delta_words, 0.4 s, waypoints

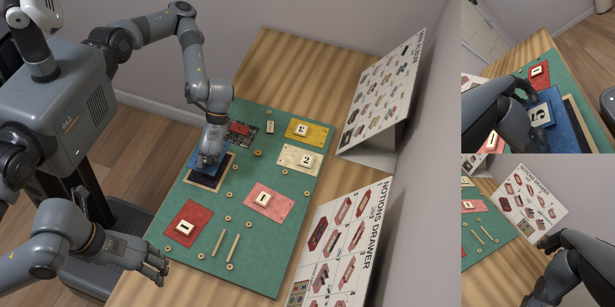R -197 900 367, 0 100 1, 99 0 -13, 96, tips 17 -13 122, 29 106 123, 6 107 125, -18 107 121. L -67 1115 786, -3 100 3, 17 -2 98, 23, tips 16 -19 108, 26 -74 109, 6 -45 63, -14 -43 56. Base. Camera 1205, 0 81 59, 100 0 0

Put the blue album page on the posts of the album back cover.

R right 0t500500500 L down 6 tipaway 0 close 15t501491498i499508497m500500500r500500500 B500500500
